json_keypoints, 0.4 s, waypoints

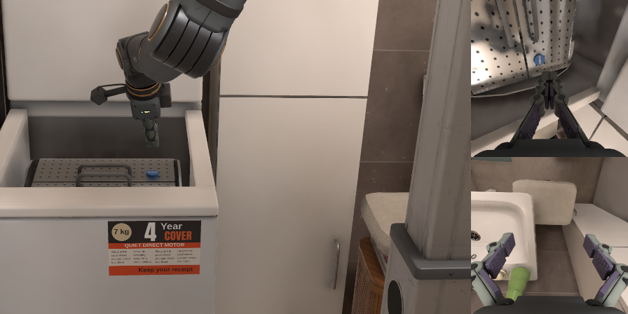R 532 -216 1016, 0 0 -100, 0 100 0, 106. L 523 402 821, 45 -11 -89, 89 0 45, 0. Camera -917 410 1408, 91 -11 -40, -10 -99 4
{"right": {"points": [531.9, -215.3, 1135.5, 531.7, -278.5, 1015.7, 531.7, -152.5, 1015.4]}, "left": {"points": [469.0, 414.5, 927.7, 532.0, 401.6, 825.8, 514.1, 401.6, 816.8]}}

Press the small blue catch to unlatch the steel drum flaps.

{"right": {"points": [531.8, -215.1, 1135.5, 531.7, -278.2, 1015.6, 531.7, -152.3, 1015.4]}, "left": {"points": [479.0, 414.0, 888.9, 541.9, 401.1, 787.0, 524.1, 401.1, 777.9]}}
